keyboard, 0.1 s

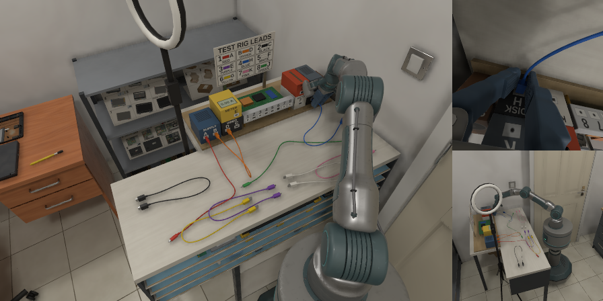R 366 837 1056, -16 94 29, -91 -2 -42, 15. Base. Camera 873, -4 73 68, 100 6 0

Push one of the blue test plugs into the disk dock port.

> a1 w1 x14
